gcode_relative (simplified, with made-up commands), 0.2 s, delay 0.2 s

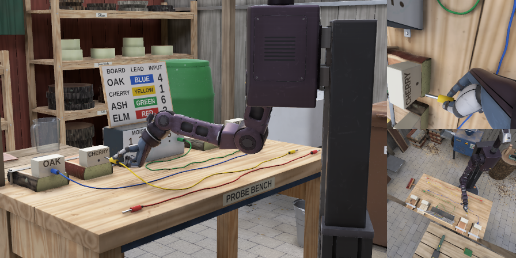R 557 -273 71, 92 33 -20, -11 -26 -96, 1, tips 12 31 104, 13 51 105, 6 38 52, -9 36 47, -18 35 43. Base. Camera -19 1269 478, 21 -96 -19, -98 -21 0

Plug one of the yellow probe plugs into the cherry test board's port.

G91 G1 X1.2 Y-0.9 Z-1.1 A-0.1 B0.3 C-0.2 S0.1
M100 (thumb) -0.6 -6.6 4.8
M100 (index) -2.5 6.8 4.8
M100 (ring) 0.3 1.6 -0.5
